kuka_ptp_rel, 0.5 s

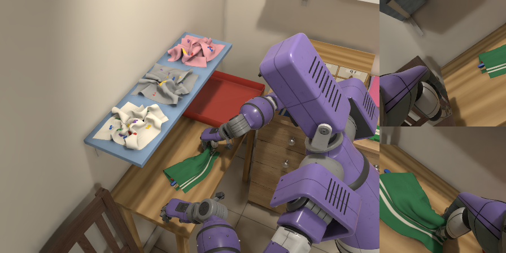R joints 82 42 -70 121 22 -84 72, 509 -100 24, 6 0 -100, 100 0 6, 0, tips 15 37 126, 21 52 126, 4 52 127, -13 47 121. L joints 64 76 -51 137 23 -63 70, 468 249 72, 21 0 -98, -98 0 -21, 24, tips 15 -28 124, 21 -66 125, 4 -66 125, -12 -67 122. Torso joints 342. Base. Camera 117 732 1168, 34 -59 -73, -89 -46 -4

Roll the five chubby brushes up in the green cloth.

R: PTP_REL {A1 -0.26, A2 5.90, A3 0.48, A4 0.88, A5 1.95, A6 4.60, A7 -1.25}
L: PTP_REL {A1 -0.06, A2 -0.01, A3 -0.04, A4 -0.05, A5 -0.08, A6 0.06, A7 0.03}
L: GRIP(23.3)
